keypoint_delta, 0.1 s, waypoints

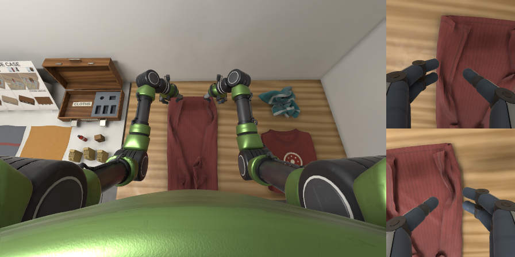R 116 812 489, 0 99 17, 100 0 1, 36, tips 0 -27 146, 12 26 147, -12 25 147. L -114 813 488, 0 98 18, 100 0 0, 36, tips 0 27 146, 12 -26 147, -12 -26 146. Base. Head 0 68. Camera 987, 0 93 37, 100 0 0

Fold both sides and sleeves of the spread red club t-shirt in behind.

R500518499504501501495501501t500500500i500500500m500500500 L500518500505501499496501499t500500500i500500500m500500500 B500500500 E500499
